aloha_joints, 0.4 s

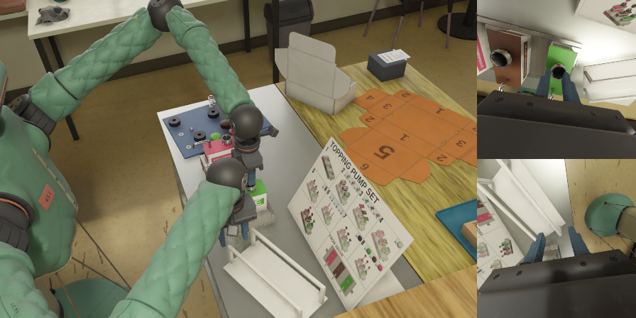R joints 119 59 -108 121 -74 89 -40, 640 -282 201, 0 0 -100, -99 -17 0, 46. L joints 116 22 -111 103 112 -75 83, 720 -44 158, 0 0 -100, 17 -99 0, 23. Torso joints 520. Camera 596 -959 1082, 8 73 -68, 99 -16 -6
[2.030, 0.387, -1.938, 1.795, 1.951, -1.315, 1.454, 0.21, 2.085, 1.036, -1.879, 2.112, -1.290, 1.557, -0.703, 0.42, 0.520]

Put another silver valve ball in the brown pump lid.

[2.101, 0.525, -1.938, 1.897, 1.979, -1.355, 1.439, 0.26, 2.086, 1.035, -1.879, 2.112, -1.290, 1.558, -0.703, 0.42, 0.520]
